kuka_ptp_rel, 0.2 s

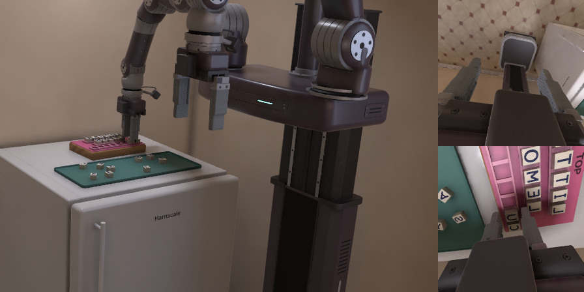R joints 94 67 16 70 -1 26 -97, 24 -651 62, -1 -1 -100, 6 -100 1, 33. L joints -9 16 12 116 0 36 9, 391 134 321, 0 0 -100, 0 -100 0, 94. Torso joints 892. Base. Camera 1075 960 554, -65 -72 -26, -76 65 8

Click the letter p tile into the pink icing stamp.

R: PTP_REL {A1 -1.22, A2 -2.38, A3 1.29, A4 2.72, A5 0.98, A6 -1.60, A7 4.14}
R: GRIP(35.7)
